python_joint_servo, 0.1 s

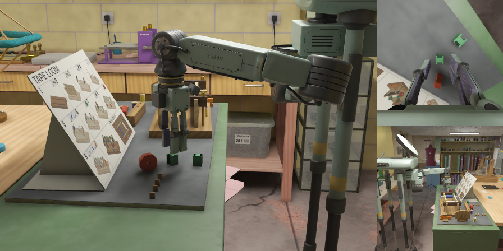R joints -99 102 75 119 72 97 114, 547 243 930, 0 -1 -100, -69 73 0, 42. Torso joints 618. Base. Camera 400 1306 1306, 9 -95 -29, -100 -10 0
arm.servo_j([-1.722, 1.773, 1.302, 2.073, 1.256, 1.701, 1.986])
arm.gripper.move(0.042)
torso.move(0.618)
base.move(0.000, 0.000, 0.000)

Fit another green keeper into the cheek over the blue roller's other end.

arm.servo_j([-1.722, 1.772, 1.305, 2.076, 1.260, 1.699, 1.984])
